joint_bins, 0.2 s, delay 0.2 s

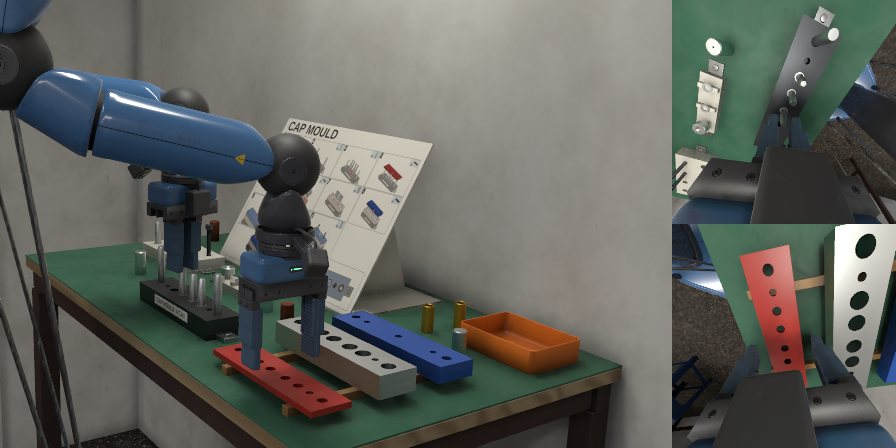R joints 23 -18 95 0 -77 -113, 288 -305 50, 0 0 -100, 100 0 0, 74. L joints -40 -6 91 0 -85 -38, 316 17 81, 0 0 -100, -98 -21 0, 18. Torso joints 831. Base. Camera -248 -1121 415, 59 78 -21, 81 -59 4

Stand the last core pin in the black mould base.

128 128 128 128 128 128 201 153 122 140 128 122 103 66 128 128 128 128
